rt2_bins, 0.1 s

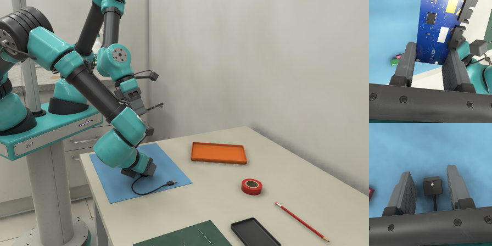R 669 -105 26, -1 74 -67, 100 2 0, 44. L 595 -39 181, 52 -3 -85, 65 -64 42, 39. Camera 1186 -780 523, -46 81 -37, 86 50 4

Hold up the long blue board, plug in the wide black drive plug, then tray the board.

0 128 128 127 128 128 128 135 128 128 128 128 128 128 176
